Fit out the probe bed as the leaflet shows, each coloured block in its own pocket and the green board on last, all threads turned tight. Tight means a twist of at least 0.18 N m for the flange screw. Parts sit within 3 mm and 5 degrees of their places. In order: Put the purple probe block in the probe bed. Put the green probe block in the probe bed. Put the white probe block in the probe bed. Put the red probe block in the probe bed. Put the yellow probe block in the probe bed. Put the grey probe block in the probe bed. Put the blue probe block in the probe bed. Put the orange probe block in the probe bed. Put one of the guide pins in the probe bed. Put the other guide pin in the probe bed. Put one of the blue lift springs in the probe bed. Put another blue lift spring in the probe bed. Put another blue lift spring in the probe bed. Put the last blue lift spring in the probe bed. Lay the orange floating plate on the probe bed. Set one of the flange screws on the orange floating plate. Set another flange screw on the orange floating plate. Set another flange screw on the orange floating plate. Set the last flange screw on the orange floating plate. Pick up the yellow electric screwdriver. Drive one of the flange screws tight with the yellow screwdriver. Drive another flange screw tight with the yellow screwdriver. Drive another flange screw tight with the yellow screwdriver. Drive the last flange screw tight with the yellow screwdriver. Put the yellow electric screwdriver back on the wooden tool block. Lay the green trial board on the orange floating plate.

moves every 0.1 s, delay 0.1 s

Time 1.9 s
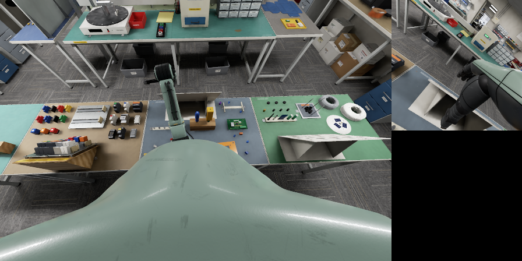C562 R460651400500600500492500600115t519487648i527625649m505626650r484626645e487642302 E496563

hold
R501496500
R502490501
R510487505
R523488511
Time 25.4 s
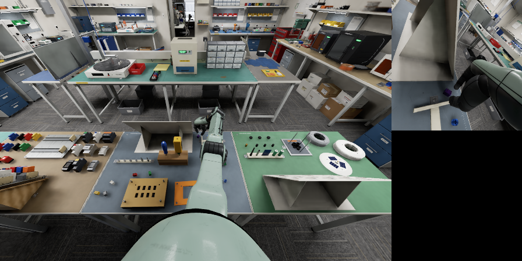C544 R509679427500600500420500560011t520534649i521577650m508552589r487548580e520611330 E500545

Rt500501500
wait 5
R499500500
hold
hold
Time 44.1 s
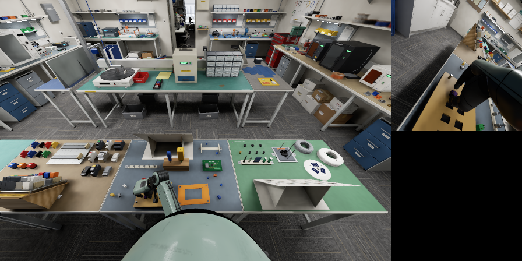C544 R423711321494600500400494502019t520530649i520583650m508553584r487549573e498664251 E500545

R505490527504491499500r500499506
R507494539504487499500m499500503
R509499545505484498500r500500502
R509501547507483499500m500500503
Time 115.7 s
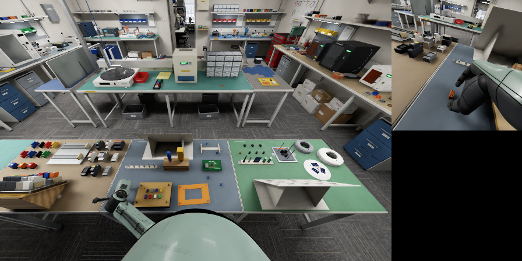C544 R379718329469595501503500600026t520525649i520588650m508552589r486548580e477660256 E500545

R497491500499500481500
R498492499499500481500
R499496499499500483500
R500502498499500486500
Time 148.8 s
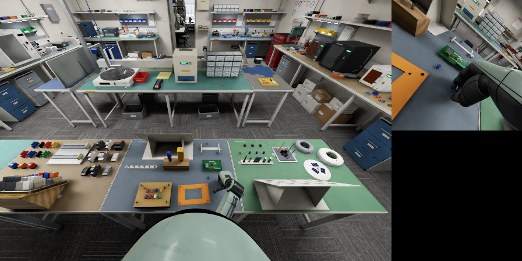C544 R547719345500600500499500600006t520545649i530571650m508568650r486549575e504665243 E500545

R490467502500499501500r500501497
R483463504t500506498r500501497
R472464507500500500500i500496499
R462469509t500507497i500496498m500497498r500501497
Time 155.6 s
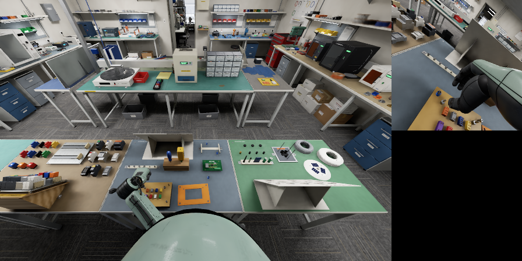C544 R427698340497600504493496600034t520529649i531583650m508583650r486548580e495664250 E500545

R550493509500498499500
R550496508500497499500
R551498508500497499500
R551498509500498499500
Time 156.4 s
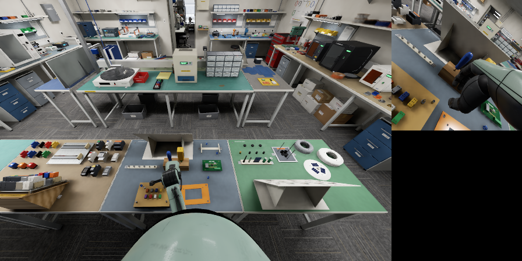C544 R473696348498600502484498599034t520529649i531583650m508583650r486548580e504665239 E500545

R551502509500498499500
R550503509500498499500
R550505509500498499500
R550507509500498499500
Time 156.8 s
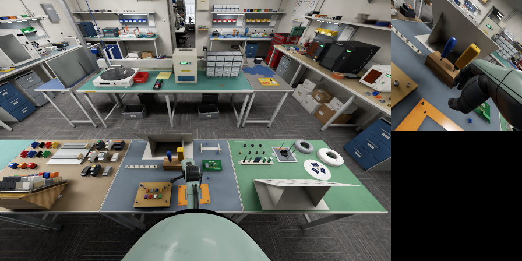C544 R495697352498600501480498598034t520529649i531583650m508583650r486548580e503665241 E500545

R550509508500497499500
R549512508499497498500
R547517508499498498500
R543523507500498499500
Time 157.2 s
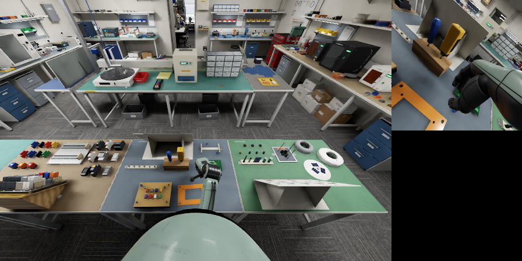C544 R517703356499600501476499597034t520529649i531583650m508583650r486548580e505665248 E500545

R533527506500498499500
R521527504
R510522501500499499500
R504515500500499499500
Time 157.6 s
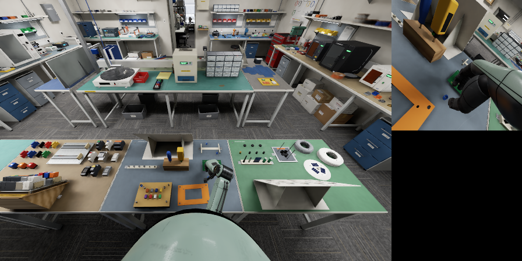C544 R528714358499600500473499596034t520529649i531583650m508583650r486548580e507664251 E500545

R501509500
R500504500
hold
hold
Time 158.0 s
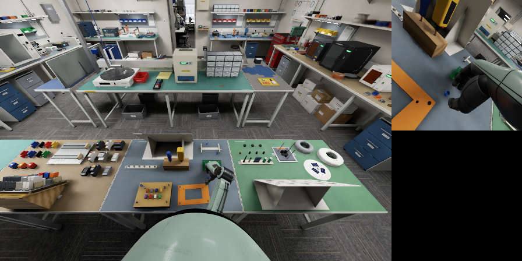C544 R528717358500600500473500596034t520529649i531583650m508583650r486548580e508664251 E500545

hold
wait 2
R497504500t500503500i500496500m500496500
R494509499t500505500i500495500m500494500
R493512499i500495500
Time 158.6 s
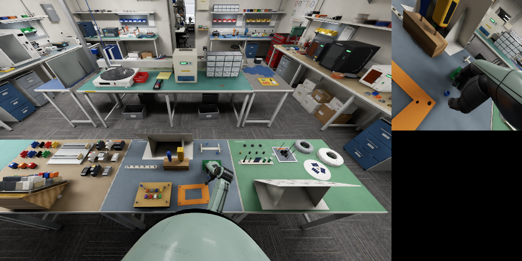C544 R527718358500600500473500596031t520531649i531581650m508581650r486548580e507664251 E500545

R495513499t500504500i500495500m500494500
R497512499t500504500i500495500m500494500
R499510499t499504500i500495500m500494500
R500505500t499504500i500494500m500494500
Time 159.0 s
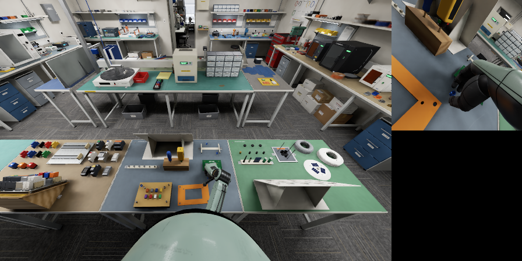C544 R525724358500600500473500596017t520537649i531574650m508572650r486548580e507665250 E500545

Rt500504500i500494500m500494500
Rt500504500i500494500m500494500
Rt500505500i500494500m500494500
Rt500502500i500494500m500495499
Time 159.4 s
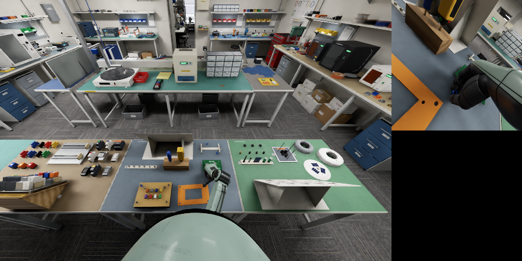C544 R525724358500600500473500596008t520540649i531568650m508566651r486548580e507665250 E500545

Rt500503499i500498499m500498499
Rt501507498i499497498m500498498r500500498
Rt501509497m500498498r500500496
R500495500
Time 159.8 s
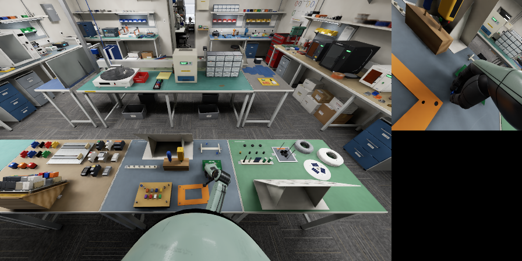C544 R525724358500600500473500596005t520542649i531566650m508565650r486548578e507665250 E500545

R500489500t501508498i499495499m500496499r500500496
R499482500i499494498m500496499r500500497
R496475500r500500497
R490467499i498494498r500501497
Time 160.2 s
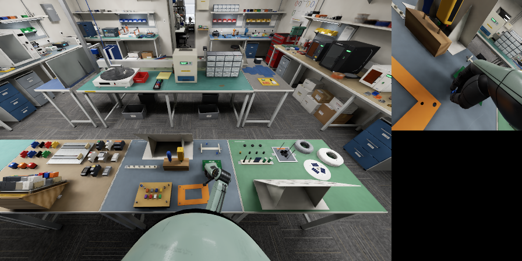C544 R525716358500600501473499596004t520542648i532566650m508563650r486548573e506665250 E500545

R483462499
R473463498m500498499r500501497
R463468497
R455477497500500501500r500501497
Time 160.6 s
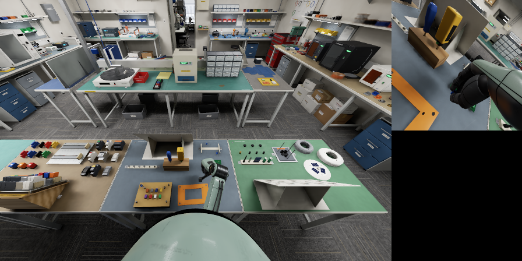C544 R513700356500600501473499596004t520542649i531567651m508564650r486550570e505665248 E500545

R450485497
R448492496500499501500
R448496495r500501499
R448499493
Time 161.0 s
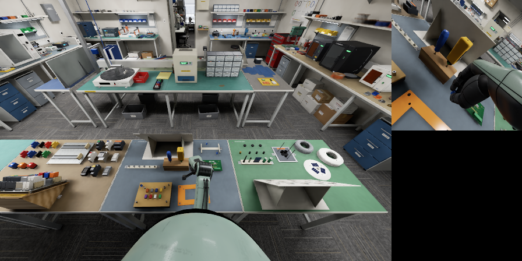C544 R493696355500600501473499596004t520542649i531567651m508564650r486551568e503665244 E500545

R448500491501500501500
R449500489
R450500486
R451500482500499502500
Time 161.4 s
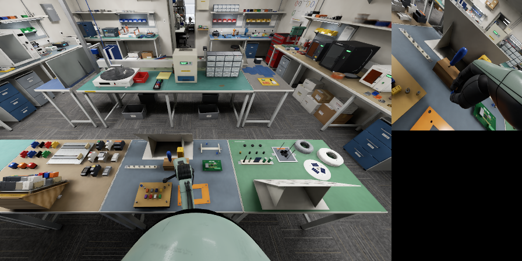C544 R470696350500600502473498596004t520542649i531567651m508564650r486551567e503665242 E500545

R452500480
R453500477
R454500474
R456501471500500501500
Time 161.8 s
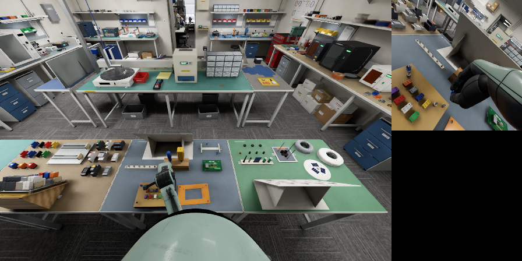C544 R446696339499600502472498596004t520542649i531567651m508564650r486551567e504665241 E500545

R457501470
R458501469500499501500
R459503468500499501500
R459506468
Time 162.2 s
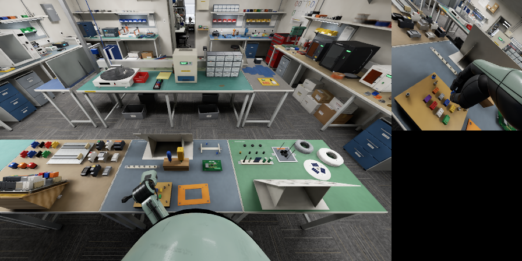C544 R429696326499600503472497596004t520542649i531567651m508564650r486551567e503665241 E500545

R463508471
R478506482
R493502494
R500500500
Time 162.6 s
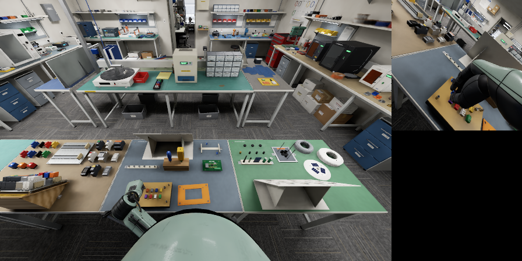C544 R417699316498600503472496596004t520542649i531567651m508564650r486551567e502665243 E500545

R501500501500500501500
hold
hold
R490509493
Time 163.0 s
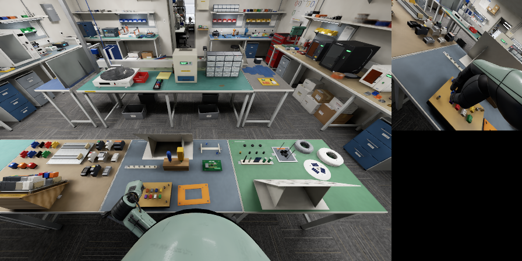C544 R417699316498600503472496596004t520542649i531567651m508564650r486551567e501665242 E500545

R482518486
R486519489
R494515495
R499509499500499501500
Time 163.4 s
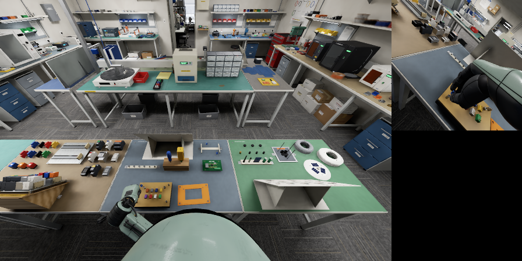C544 R411706312498600503472496596004t520542649i531567651m508564650r486551567e501665243 E500545

R501504500
hold
hold
hold
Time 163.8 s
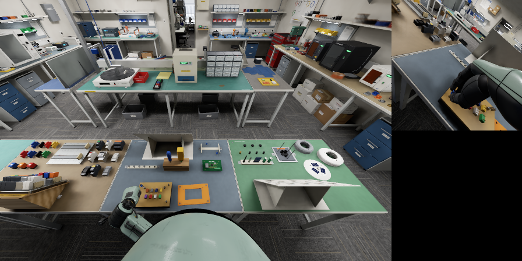C544 R411708312497600503471496596004t520542649i531567651m508564650r486551567e501665242 E500545

hold
hold
R501502501t500508498i499493498m500499500
R502504502
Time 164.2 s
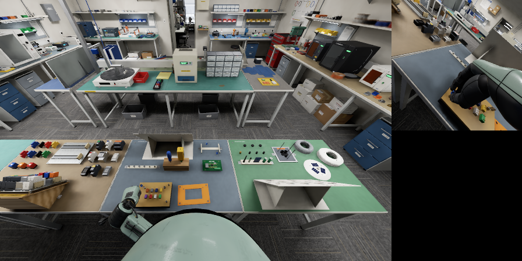C544 R411708312497600503471496596004t520542649i531566651m508564650r486551567e501665242 E500545

R501505501
R500505500
R500507500
R500509500
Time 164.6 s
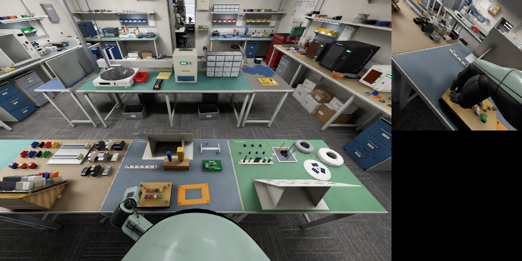C544 R412711312497600503471496596004t519542649i532566651m508564651r486551567e502665242 E500545

R500509500
R500507500
hold
R500501500
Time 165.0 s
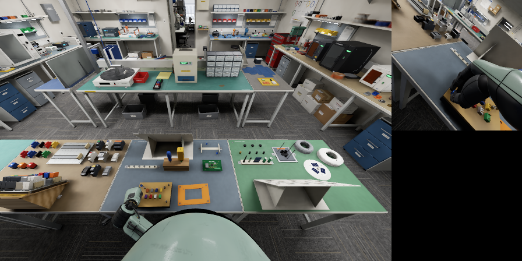C544 R412714312497600503471496596004t519542649i532566651m508564651r486551567e502665242 E500545

hold
hold
R500500500500500499500t501506499i498495498
R500501500t500502500i499498500m500499500
Rt500499500i500501500m500501500
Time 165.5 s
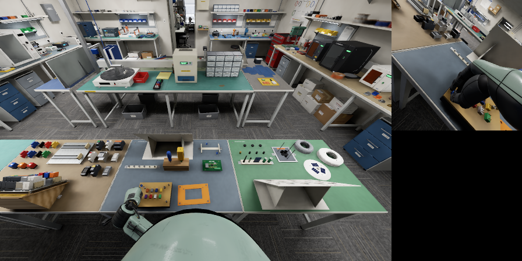C544 R412714312498600503471496596005t519542649i531566651m508564651r486551567e502665242 E500545

hold
Ri500501500m500502500
Rt500499500i500501500
Rt500497500i500503500m500504500
